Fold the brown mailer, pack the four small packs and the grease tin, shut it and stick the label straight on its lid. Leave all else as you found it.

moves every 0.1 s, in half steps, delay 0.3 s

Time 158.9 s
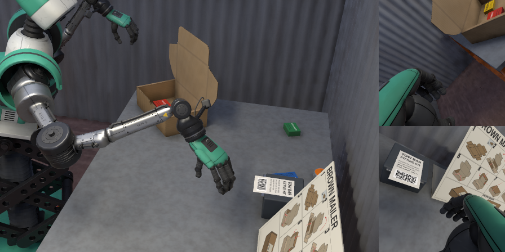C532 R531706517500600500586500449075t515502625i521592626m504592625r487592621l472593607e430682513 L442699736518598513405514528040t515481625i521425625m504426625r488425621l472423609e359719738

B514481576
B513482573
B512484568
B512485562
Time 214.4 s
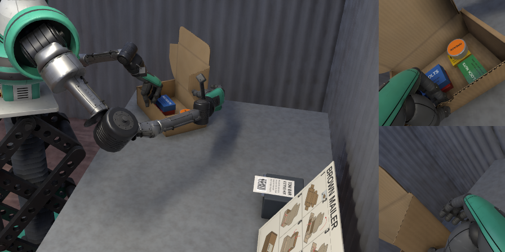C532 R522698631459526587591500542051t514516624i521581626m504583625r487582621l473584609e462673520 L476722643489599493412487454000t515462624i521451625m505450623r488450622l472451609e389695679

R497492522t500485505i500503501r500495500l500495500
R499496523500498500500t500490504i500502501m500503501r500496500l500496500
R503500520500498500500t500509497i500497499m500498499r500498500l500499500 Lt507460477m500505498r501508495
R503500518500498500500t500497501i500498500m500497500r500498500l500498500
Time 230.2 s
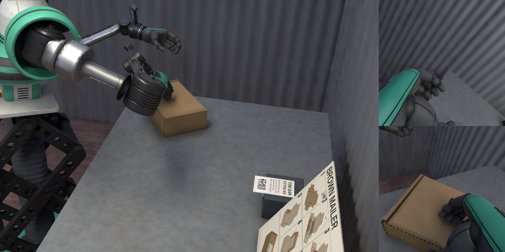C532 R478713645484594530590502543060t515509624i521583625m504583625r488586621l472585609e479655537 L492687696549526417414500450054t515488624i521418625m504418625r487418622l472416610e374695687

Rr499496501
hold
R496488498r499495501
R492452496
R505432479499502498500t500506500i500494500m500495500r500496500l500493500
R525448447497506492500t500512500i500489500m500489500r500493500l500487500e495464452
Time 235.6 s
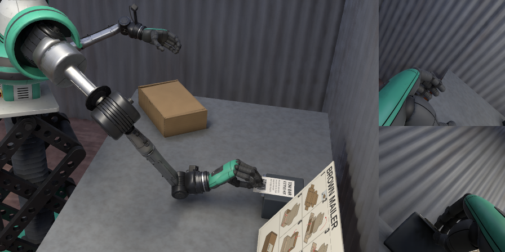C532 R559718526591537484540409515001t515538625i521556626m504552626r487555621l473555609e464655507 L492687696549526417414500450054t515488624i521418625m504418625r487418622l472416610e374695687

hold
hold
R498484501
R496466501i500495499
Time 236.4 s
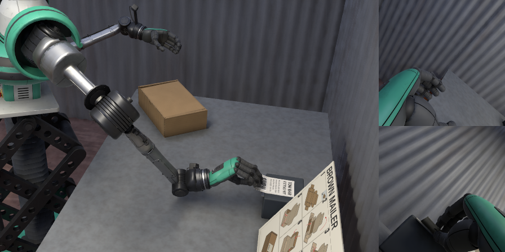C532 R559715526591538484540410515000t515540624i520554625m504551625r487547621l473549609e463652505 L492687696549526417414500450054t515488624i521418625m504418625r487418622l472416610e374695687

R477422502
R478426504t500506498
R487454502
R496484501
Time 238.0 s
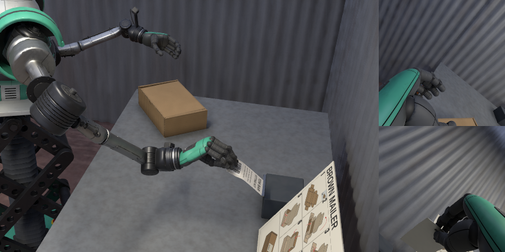C532 R533692510589538475542410511000t515540624i521553625m504552626r487547621l473549609e428638484 L490688683540526412409500459054t515488624i521418625m504418625r487418622l472416610e371695686

hold
hold
hold
hold
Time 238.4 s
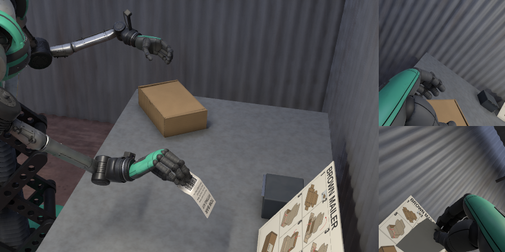C532 R507690493586537465542409507000t515540624i521553625m504552626r487547621l473549609e402638478 L483686670531526408405501469054t515488624i521418625m504418625r487418622l472416610e367695686

hold
hold
hold
hold
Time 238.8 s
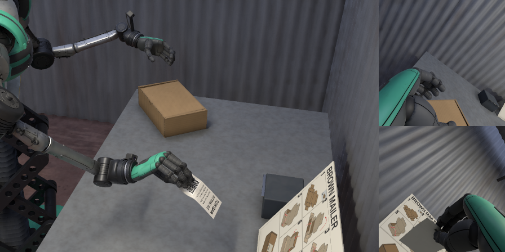C532 R508691492586538465542410506000t515540624i521553625m504552626r487547621l473549609e402638478 L485687670530526408405500469054t515488624i521418625m504418625r487418622l472416610e367695686

hold
R491498551500492500500m500498499 L504500505520510500500t500497500i500502500m500502500r500502500
R484500603500484500500 L509502509538518502500t500494500i500505500m500505500r500505500l500504500
R482500625500480500500 L511504512546522501500m500505500
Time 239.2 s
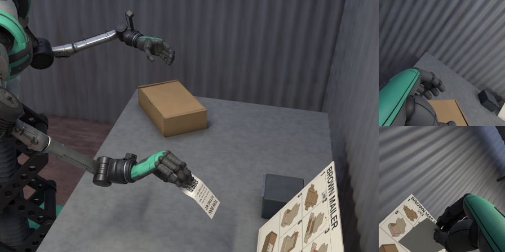C532 R508691492586538465542410506000t515540624i521553625m504552626r487547621l473549609e402638478 L485687670530526408405500469054t515488624i521418625m504418625r487418622l472416610e367695686

R482500625500478500500t500504498 L513506511547522503500t500495500i500505500m500505500r500505500
R481500620500480500500 L511504509548522502500t500496500i500505500m500505500r500505500l500503500
R481500620500480500500t499504499 L510504507547522500500i500505500m500505500r500505500l500504500
R483500622500478500500 L510504507546522501500t500497500i500504500m500505500r500505500
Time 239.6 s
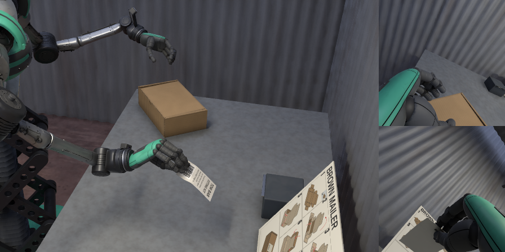C532 R506691507588538472542410509000t515540624i521553625m504551625r487547621l473549609e404640479 L485688671522543412403504478048t515484624i521421625m504421625r487421622l472418610e372690692

R483500622500478500500i500499500e539522526 L510504507547522503500t500497500i500504500m500505500r500506500l500504500
R483500622500480500500e544520530 L510504507548522502500t500497500i500504500m500505500r500506500l500504500
R483500622500480500500 L511506505547522500500t500496500i500504500m500505500r500506500
R481502620500480500500 L511508505546522501500t500496500i500504500m500505500r500506500l500504500
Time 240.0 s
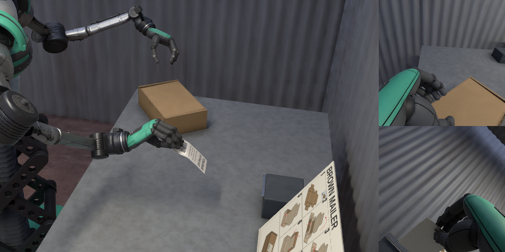C532 R501691537592538487539410517000t515540624i521553625m504551625r487547621l473549609e410644483 L488691673506574433400508500036t515480624i521428625m504428625r487427622l472423610e380682697

R481500620500478500500 L508504504543520501500t500496500i500504500m500505500r500506500l500504500
R483498622500478500500e544526547 L504502502527512500500t500496500i500504500m500505500r500506500l500505500
R483498622500480500500e546526556 Lt500496500i500504500m500505500r500506500l500505500
R483498622500480500500e543528558 Lt500496500i500504500m500505500r500506500l500506500
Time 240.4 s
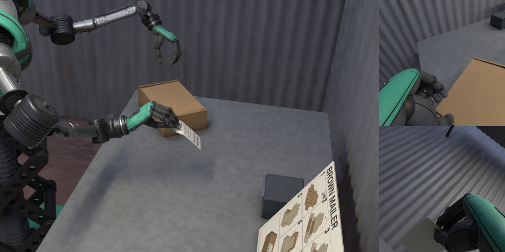C532 R498691561593538499537410522000t515540624i521554626m504551625r487547621l473549609e419650491 L489693676497591459401504516028t515476624i521432625m504434625r487434622l472427610e388674700

R481500620500480500500i500497499e539526563 Lt500496500i500504500m500505500r500506500l500506500
R483500619500480500500t500505498i500496498m501497498e537524567 L500500500t500496500i500505500m500505500r500506500l500506500
R483496622501478502500t500506498e534522570 Lt500496500i500505500m500505500r500505500l500506500
R483500622501478502500e532522574 Lt500496500i500505500m500505500l500506500
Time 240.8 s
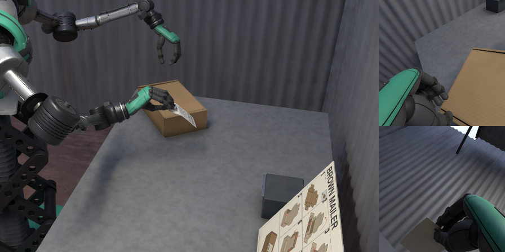C532 R493691592591537515532410528000t515540624i521554626m504551625r487547621l473549609e429657502 L490694677494597475403500524017t515471624i521438625m504441625r487442622l472434610e390672700

R481500620500480500500e527520577 Lt500495500i500505500m500505500l500506500
R481498620500480500500e522516581 Lt500495500i500505500l501506500
R483498612500480500500e517512577 Lt500495500i500505500
R491498569500488500500e510506547 Lt500495500
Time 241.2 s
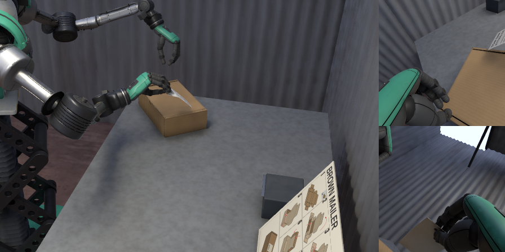C532 R489691619588537529528410532000t515540624i521553625m505551625r487547621l473549609e436662518 L490694677494597475403500524006t515466624i521443625m504447626r487449622l472442610e390672700

R497500522 Lt500495500
R500500500501498502500 Lt500495498i499504498m500501499
Lt502483493i499511496m500504497
R500498497 Lt502479491i498513495m500505497
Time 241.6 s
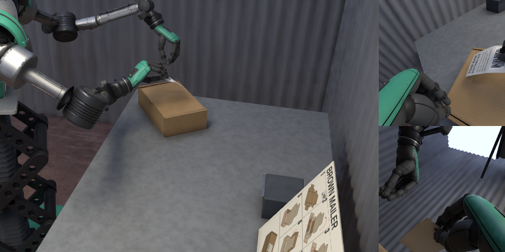C532 R486691641584537540523409536000t515540624i521553625m505551625r487547621l473549609e440665533 L490694677494597475403500524000t515461624i521448626m504450626r487449622l473447610e390672700

Lt502486495i499509497m500503499
Lt501497499i499504498m501500500
Lt501500500i501503499
Li500502499
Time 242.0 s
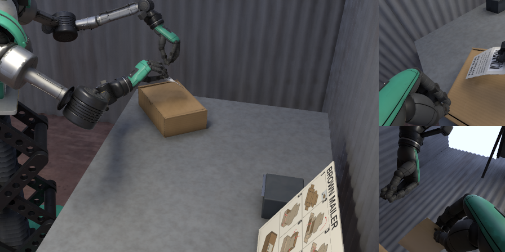C532 R485691641583537541523409535000t515540624i521553625m505551625r487547621l473549609e440665533 L490694677494597475403500524000t515457623i522449626m504451624r487449622l473447610e390672700

L497500500
Lt500498499m499500500
hold
L500498500500502500500
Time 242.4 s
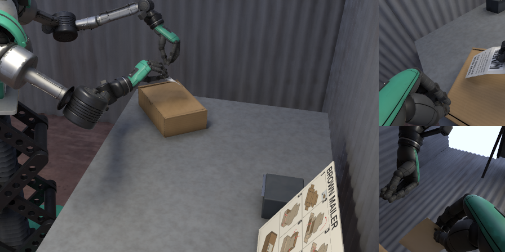C532 R486691641583538541524409535000t515540624i521553625m505551625r487547621l473549609e440665533 L490694677494597475403500524000t515458624i522449626m505451625r487449622l473447610e390672700

R496514495
R490540490
R487556489
R489556491e490520510
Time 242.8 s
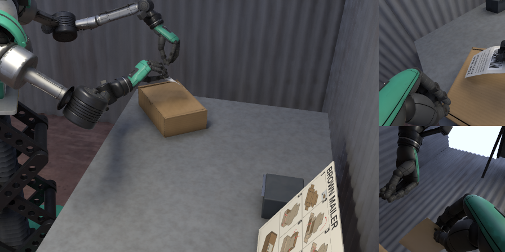C532 R486691641583538541524409535000t515540624i521553625m505551625r487547621l473549609e440665533 L490694677494597475403500524000t515458624i522449626m504451625r487449622l473447610e389672700

R496548495e492514513
R506540501e495514516
R508534504
R508532504
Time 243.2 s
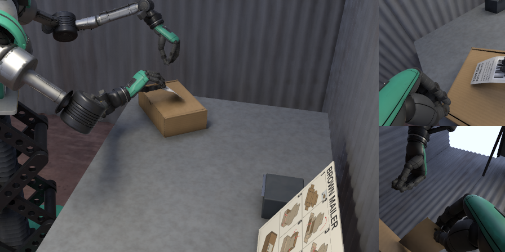C532 R484700639583538541524410535000t515540624i521553625m505551625r487547621l473549609e437669534 L490694677494597475403500525000t515458624i522449626m504451625r487449622l473447610e389672700

R508524504
hold
R500502500
hold
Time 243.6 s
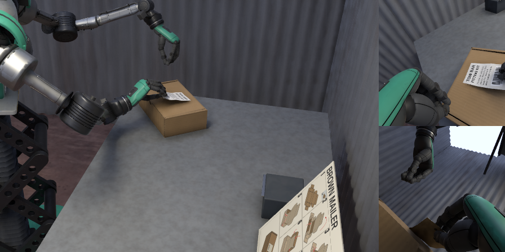C532 R485709640583537541524409535000t515540624i521553625m505551625r487547621l473549609e436672537 L490694677494597475403500525000t515458624i522449626m504451625r487449622l473447610e389672700

hold
R495500506500508500500 L515512457505478506500
R493500510498514501500 L531524410508458511500
R496502508496510508500 L538526390509450513500
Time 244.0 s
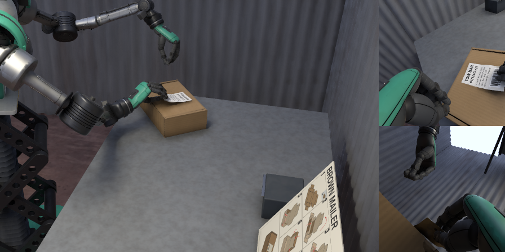C532 R486711640583538541524409535000t515540624i521553625m505551625r487547621l473549609e436673538 L490694677494597475403500525000t515458624i522449626m504451625r487449622l473447610e389672700

R501504502494504512500 L540526392509450513500
R503504500493500515500 L538526396511452512500
R501504502493500518500 L531530408510456510500t501497500i499503499
R501506502491500519500 L517542443506472505500
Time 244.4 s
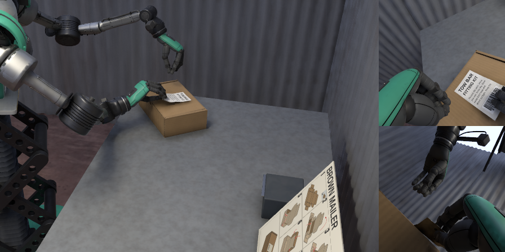C532 R485711641585540535528411535000t515540624i521553625m505551625r487547621l473549609e435674541 L495698662493597477400492500000t514458624i522449626m504451625r487449622l473448610e395674692

R501504502492500516500 L502550479
Rt501507498i499497500m500497499e508490497 L496542498t501497499
L497526500i500504499
L498520501t501498499i500503499
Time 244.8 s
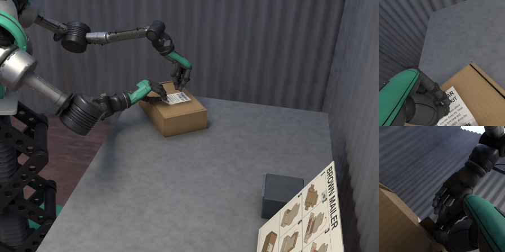C532 R485713641580551532537416539000t515540624i521553625m505551625r487547621l473549609e436673539 L502704644491598480405486471000t514458624i521449626m504450625r487449622l473448610e405674677

R498500501 L500516500
L500508500
hold
hold
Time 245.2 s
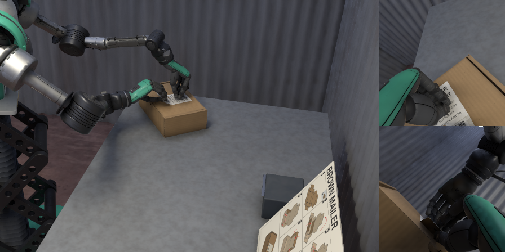C532 R485714641577556530542419541000t514540624i521554626m504551625r487547621l473549609e437672538 L501713643491598481406486470000t515458624i521449626m504450625r487449622l473448610e403676676

L499506498
L499508498
L497510500r500499500
hold
